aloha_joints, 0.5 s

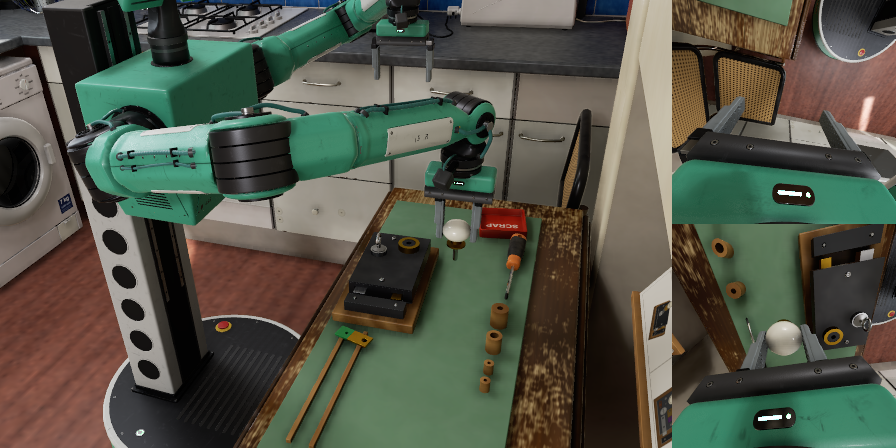R joints 109 23 -107 86 108 -82 -34, 637 -86 898, -1 0 -100, -100 -4 1, 47. L joints 105 73 -74 122 111 -113 -33, 418 368 1022, 1 0 -100, -100 -5 0, 110. Torso joints 480. Base. Camera 785 -1013 1469, -32 80 -51, 94 35 -5
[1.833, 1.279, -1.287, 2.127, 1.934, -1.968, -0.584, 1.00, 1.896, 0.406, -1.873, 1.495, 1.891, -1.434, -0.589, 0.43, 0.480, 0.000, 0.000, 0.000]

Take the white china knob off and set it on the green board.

[1.834, 1.281, -1.286, 2.127, 1.935, -1.969, -0.584, 1.00, 1.819, 0.371, -1.882, 1.179, 1.870, -1.464, -0.854, 0.34, 0.479, 0.000, 0.000, 0.000]
